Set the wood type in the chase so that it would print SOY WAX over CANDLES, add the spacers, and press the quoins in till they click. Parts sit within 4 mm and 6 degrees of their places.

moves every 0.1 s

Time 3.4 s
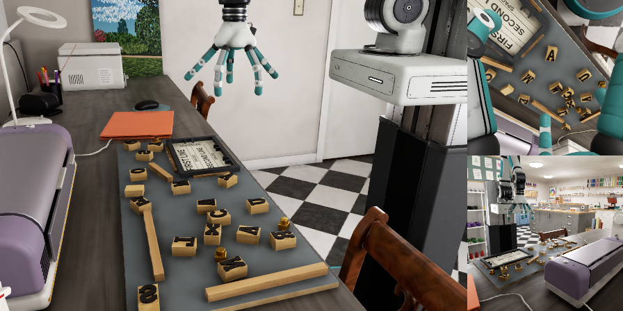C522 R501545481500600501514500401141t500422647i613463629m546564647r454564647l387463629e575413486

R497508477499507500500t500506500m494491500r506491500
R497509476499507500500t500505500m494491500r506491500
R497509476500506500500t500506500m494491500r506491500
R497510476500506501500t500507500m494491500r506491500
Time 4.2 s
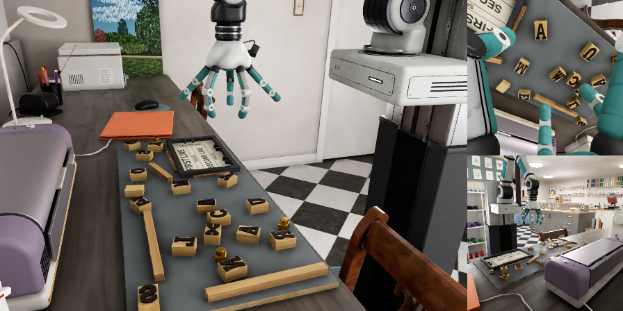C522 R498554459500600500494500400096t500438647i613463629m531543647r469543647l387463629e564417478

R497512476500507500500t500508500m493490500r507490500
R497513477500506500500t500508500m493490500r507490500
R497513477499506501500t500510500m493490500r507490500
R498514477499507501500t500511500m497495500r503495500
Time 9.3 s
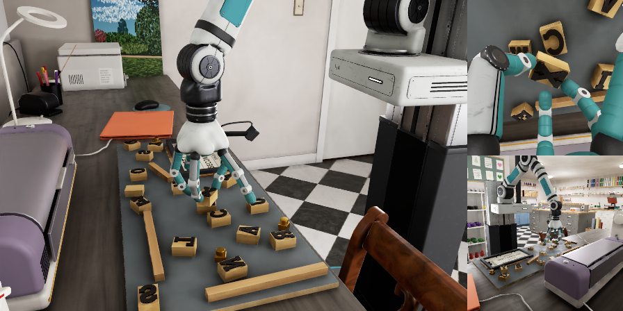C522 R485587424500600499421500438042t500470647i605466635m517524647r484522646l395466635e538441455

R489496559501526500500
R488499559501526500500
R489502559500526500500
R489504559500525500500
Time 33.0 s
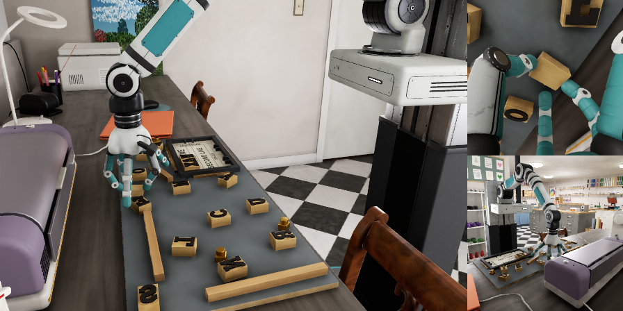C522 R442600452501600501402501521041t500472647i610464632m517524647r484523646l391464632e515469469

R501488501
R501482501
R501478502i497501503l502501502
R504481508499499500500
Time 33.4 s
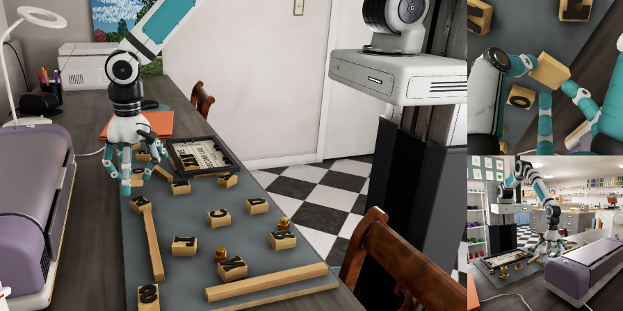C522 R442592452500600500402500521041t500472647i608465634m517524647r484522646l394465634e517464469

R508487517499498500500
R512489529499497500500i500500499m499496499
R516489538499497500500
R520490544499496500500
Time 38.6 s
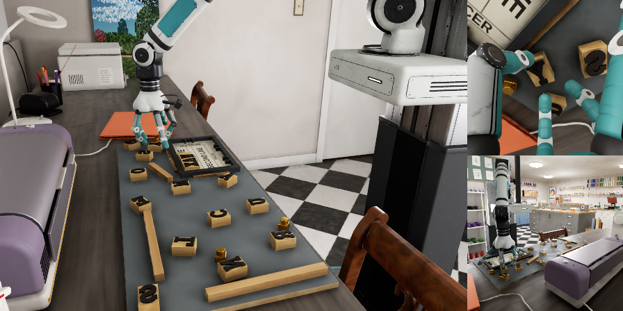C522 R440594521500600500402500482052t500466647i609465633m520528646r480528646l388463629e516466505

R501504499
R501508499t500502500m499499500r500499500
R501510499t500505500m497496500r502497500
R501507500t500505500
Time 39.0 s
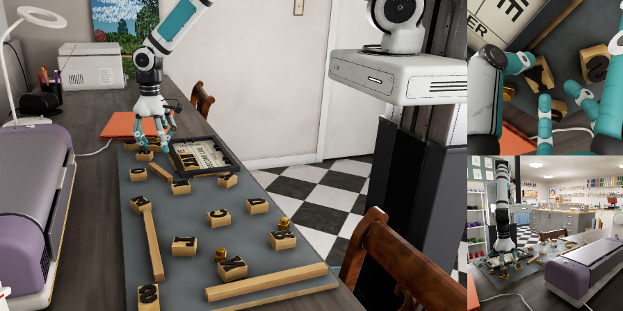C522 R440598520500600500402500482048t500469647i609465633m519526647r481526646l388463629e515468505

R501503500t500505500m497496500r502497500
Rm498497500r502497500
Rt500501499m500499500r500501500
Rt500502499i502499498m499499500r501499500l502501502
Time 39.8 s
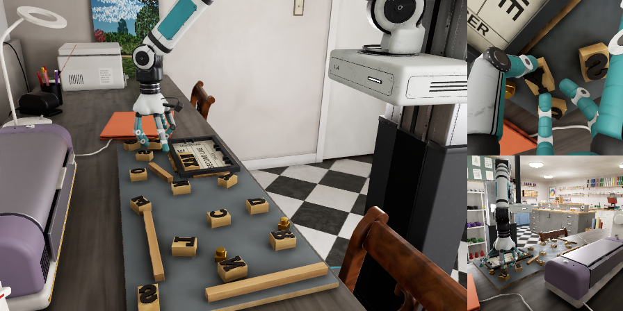C522 R440595520500600500402500482041t500473646i608465634m516522646r482525646l393466634e516467505

R501478500500501500500l502501502
R503484500500507500500i502500499r502497499
R505492499500515500500
R509496498500526500500
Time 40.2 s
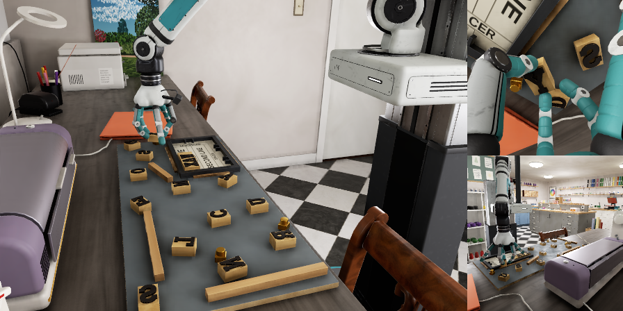C522 R441590520500600500400500498041t500473647i607465634m516522646r482525646l394466635e518462504

R511495497500534500500
R513496496500540500500
R513496496500543500500
R514497496500544499500
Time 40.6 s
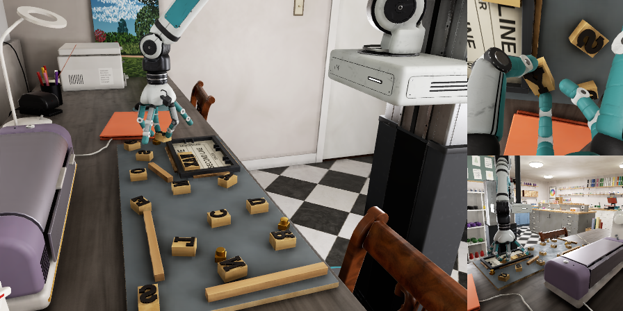C522 R447589518500600500417500556041t500473647i608465634m516522646r482525646l395466636e520457504

R514498496500544499500
R514499496500545499500
R514499496500545500500
R513499496500545500500
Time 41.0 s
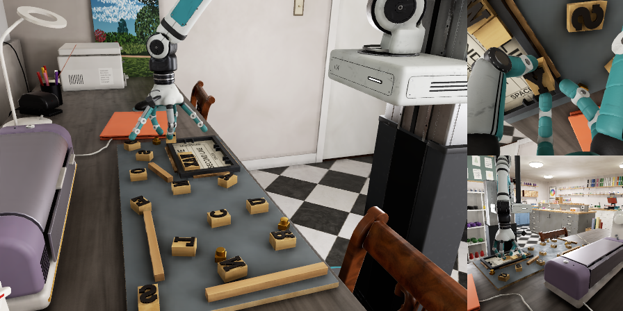C522 R452589517501600500470500595041t500473647i608465634m516522646r482525646l395466636e522453503

R514500496500545499500
R514501496500544499500
R514501496500544500500
R514502496500545500500
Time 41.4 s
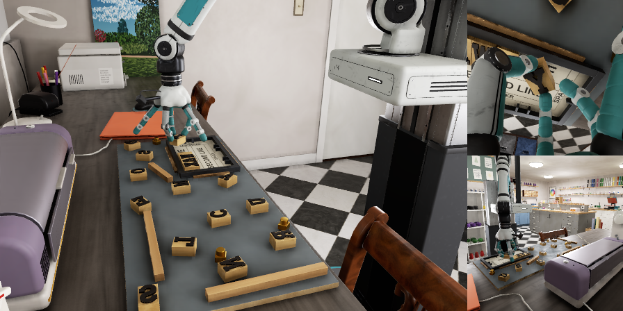C522 R458589515501600499536501593041t500473647i608465633m516522646r482525646l395466636e524451502

R514502496500544499500
R513502496500540500500
R511501497500534500500
R508501498500525500500
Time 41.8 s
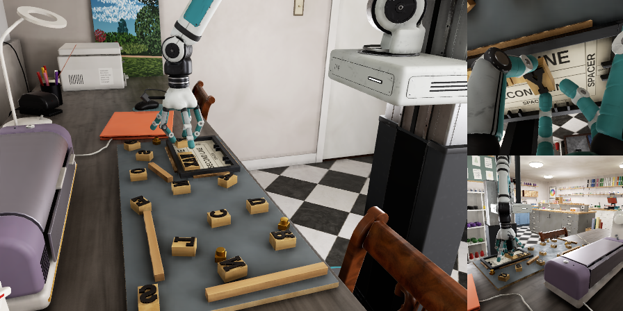C522 R463590513501600498580500560041t500473647i608465633m516522646r482525646l395466636e525448502

R506500499500517500500
R503499499500508500500
R501499500
R501499500500500500500
hold
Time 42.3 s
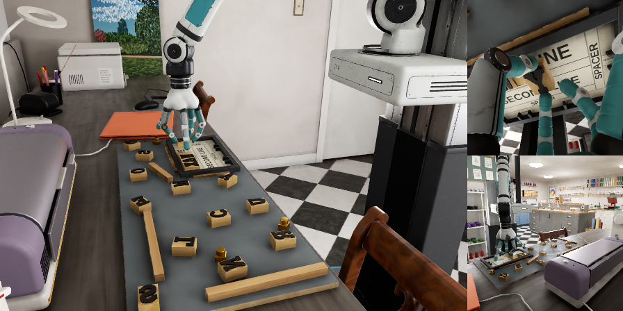C522 R464591513501600498586500551041t500473647i608465633m516522646r482525646l395466636e525448502

R500500500
R499507500
R499513500
R499514500
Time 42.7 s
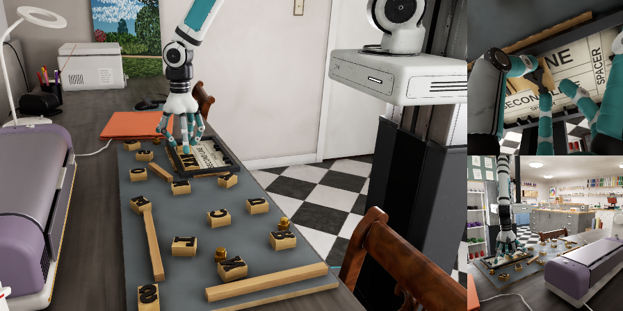C522 R463595513501600498586500551041t500473647i608465633m516522646r483525646l395466636e524450502

R500511499i499500500r500497499
R501506498t500501500i499500500r500499500
R501503498t500499500i501500500r500501500
R500500499i501500500m501501500r500501500
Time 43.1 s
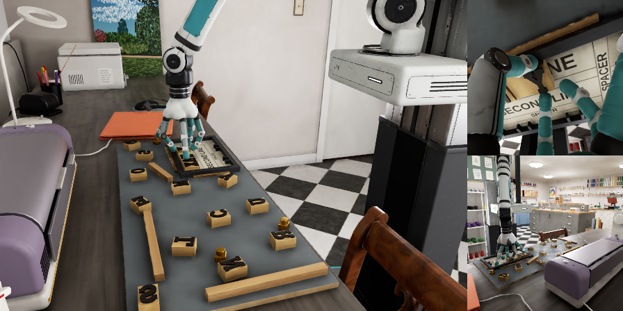C522 R463598512501600498586500551042t500472647i608465633m516522646r482526647l395466636e522453502

Rt500499500i500500501
Rt500499500i500500501m501502500r499501500
Rt500497500m502502500r498502500
hold
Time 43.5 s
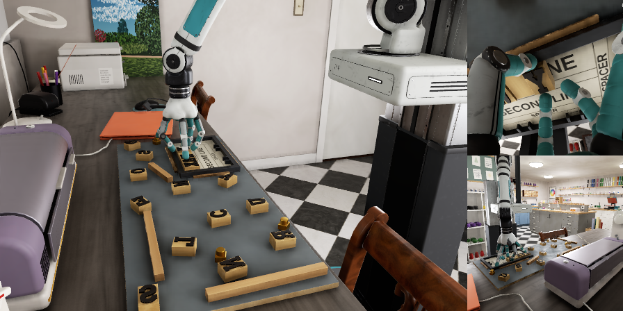C522 R463597512501600498586500551046t500470647i607466634m517524646r481527647l395466636e522453502

Rt500497500i502499498m501502500r499501500l498499498
R501498500t500498500i504499497m501502501l495498496
R501493500t500498500i504498496m502502501l494498495
R500487499m502502501r500499500l495498495
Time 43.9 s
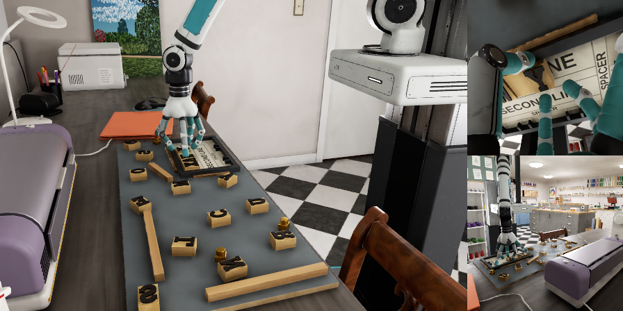C522 R462596512500600498586500551050t500467647i611464631m519526646r480528647l389464631e523452502

R497486493i502499498
R493489486500499500500l498499498
R485491476500498500500l498499498
R480491468500498500500
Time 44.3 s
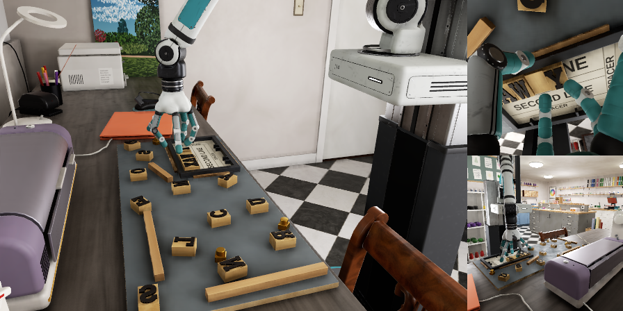C522 R458591504501600498585500553051t500467647i613463629m520527647r480527647l390464632e523450498

R478494462500498500500l497499497
R476497460500498501500
R475501459500498501500
R475504459500498500500l497499497
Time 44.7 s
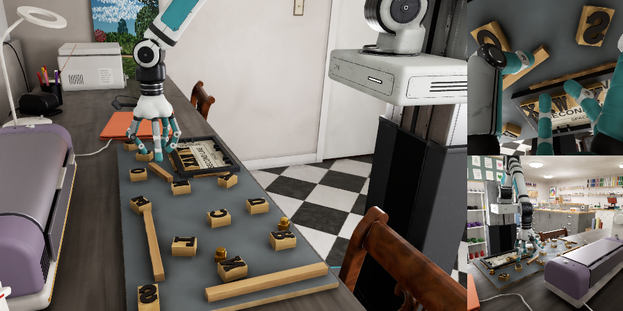C522 R447591487500600499583500555051t500467647i613463629m520527647r480527647l389464631e520455489

R478507462500498500500
R481507468500498501500
R486505477500498501500
R491503486
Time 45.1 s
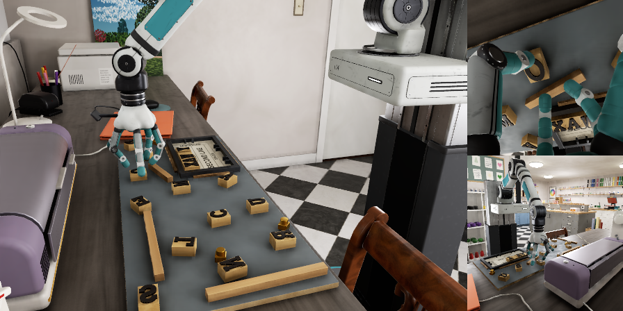C522 R439594474500600500582500557051t500467647i613463629m520527647r480527647l389464631e516463481

R496501494
hold
hold
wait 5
R501504502
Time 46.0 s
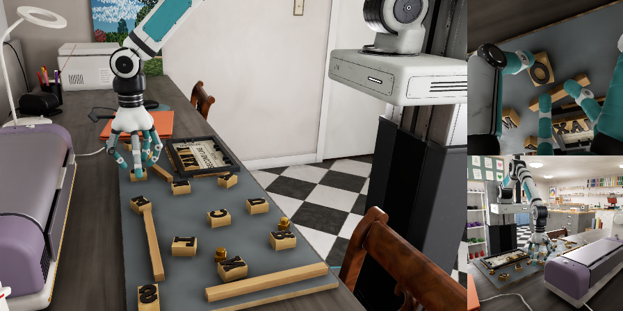C522 R438594473500600499582500557051t500467647i613463629m520527647r480527647l389464631e515464481

R502509502501500500500t500502500m499499500r501499500
R502511502t500506500m497496500r503496500
R501508500
Rm497496500r503496500
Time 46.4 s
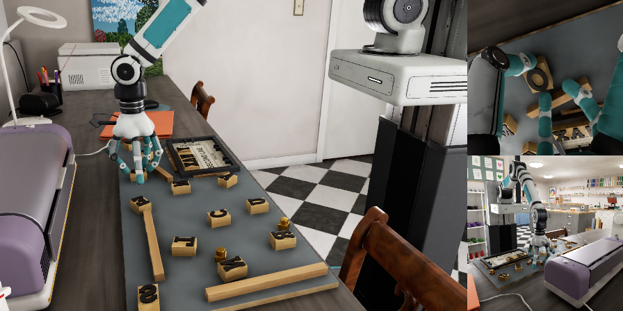C522 R438598474500600500582500557044t500471647i613463629m518524647r482525647l389464631e514467480

Rt500503499i499500501m498498499r501498499l499500499
R501499501i497501503l501500500
Rt500504499i496501504m499499500r502497499l501501501
R500498501i497501503m499499500l501500501
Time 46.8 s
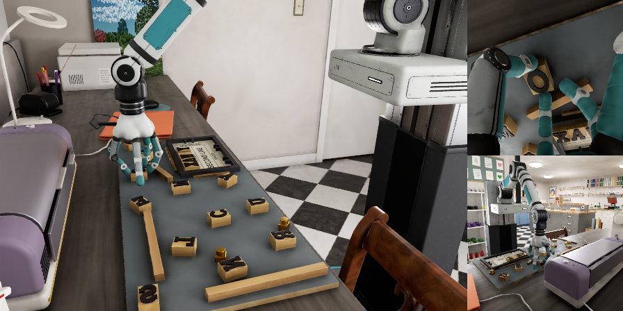C522 R438599474500600500582500557041t500472647i611464631m516522646r483525647l392465633e514467480

R500493501t500503499
R501488501r502496499
R501482500
R502478502
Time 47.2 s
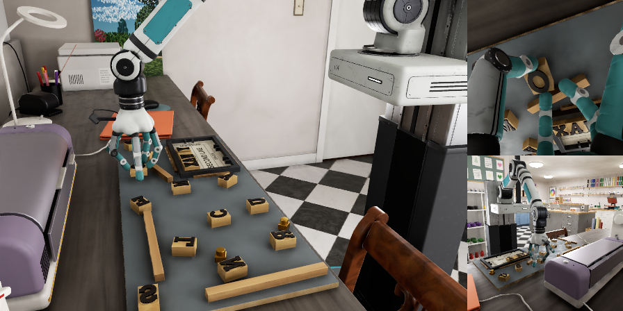C522 R438594474500600500582500557040t500473647i609464633m515521646r483525647l391464633e515464481

R505481509
R509487518
R515489530499500500500
R519489539
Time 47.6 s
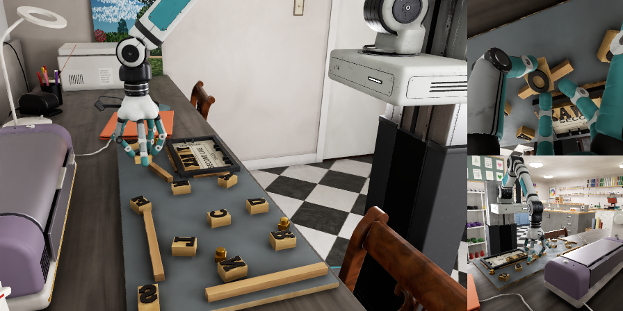C522 R442588481500600500582500558040t500473647i609464633m515521646r483525647l391464633e518457484

R523493547499500499500
R524497550
R525502551
R525505550
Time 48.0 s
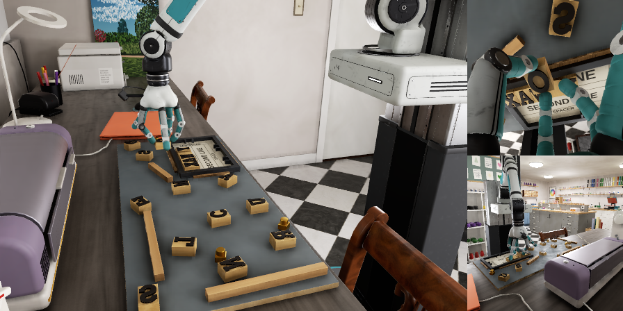C522 R452586502500600499582501558040t500473647i609464633m515521646r483525647l391464633e523451495

R523508546
R519508539500500500500
R515506528
R510504518
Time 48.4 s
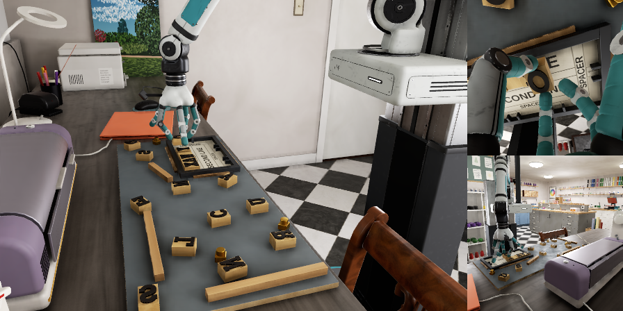C522 R460590518500600498582501558040t500473647i609464633m515521646r483525647l391464633e525450505

R505501509500500500500
hold
hold
hold
hold
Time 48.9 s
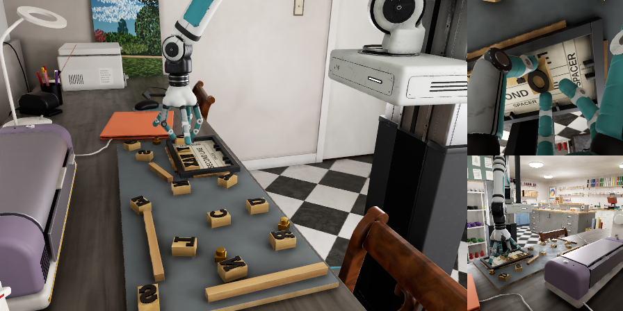C522 R461591521501600498582501558040t500473647i609464633m515521646r483525647l391464633e525450506

hold
R501499499
hold
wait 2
R500507499500499500500
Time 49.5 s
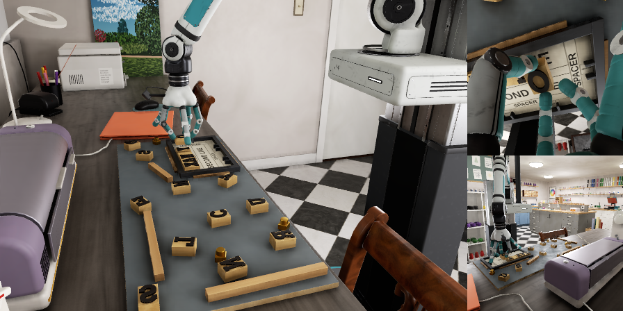C522 R461591520500600498582501558040t500473647i609464633m515521646r483525647l391464633e525450506

R499514498
R499515498
R500511499t500501500r501497499l501500500
R501506498r500499500l501500500
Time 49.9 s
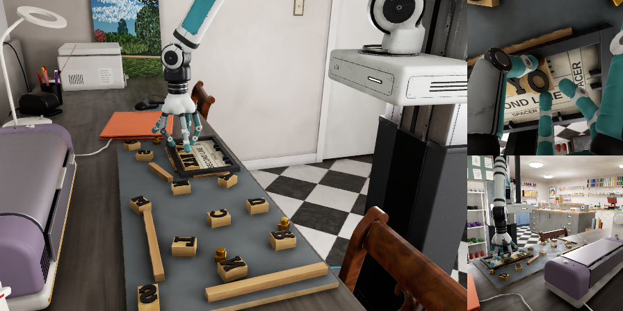C522 R460596520501600498581500558040t500473647i609464633m515521646r483525647l392464633e522454506

R500503498t500499500r500501500l499500500
Rm501501500
Rt500499500r499501500
Rt500499500m501502500r499501500
Rt500497500m502503500r498502500
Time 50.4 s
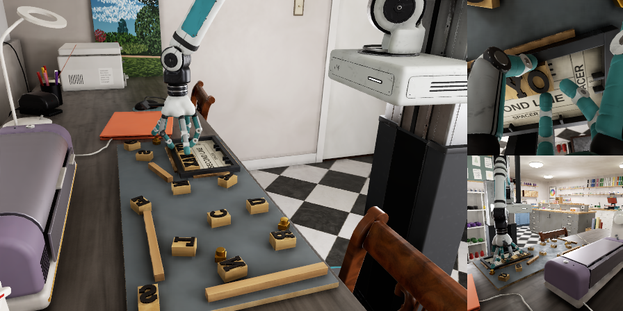C522 R460598519501600498581500558043t500471647i609464633m516522646r482527647l391464632e522455506

Rt500496500m502503500r498503500
Ri501500499m502503500r499501499l499500500
R501498500t500499499i502499498r500499499l497499498
R501492500t500499499i503499497m502502500r500499499
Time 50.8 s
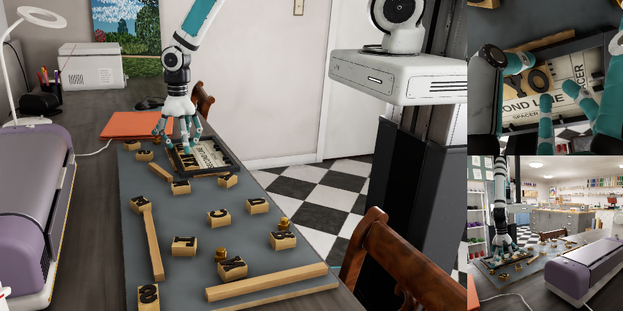C522 R460597519501600498581501558049t500468647i609465633m518525646r481528647l389464631e522455506

R501486500500499500500t500499500l498499498
R498488498500493500500i504499496
R495493496500485500500
R491495495500475500500l498499498
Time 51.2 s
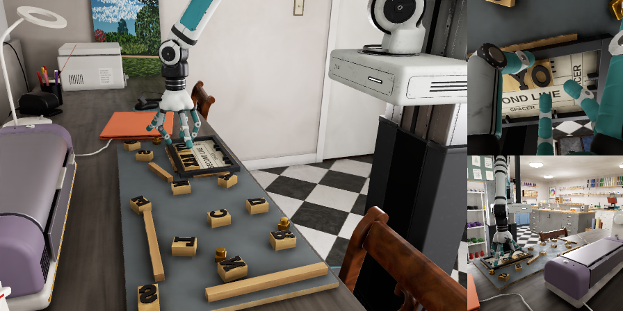C522 R458593518501600498571501570050t500467647i610464632m519526646r481527646l389464631e523453505

R487495493500467500500i503499498
R485495492500461500500m500501500
R484496491500458501500i503499497l499500499
R484498491500457501500
